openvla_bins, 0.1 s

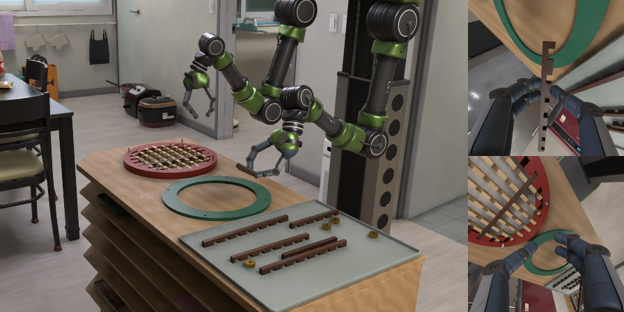R -111 -147 1942, 16 98 12, 99 -15 -6, 26, tips 0 -22 145, 12 21 146, -12 21 146. L 60 39 1596, -73 68 7, 64 72 -26, 11, tips 0 14 145, 12 -15 146, -12 -14 147. Base. Camera 1527, 3 -95 -32

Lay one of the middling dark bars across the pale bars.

130 132 106 127 121 121 53 128 128 128 128 128 128 128 128 128 120 120 136 144 117 138 0 128 128 128 128 128 128 128 128 128 128 128 128
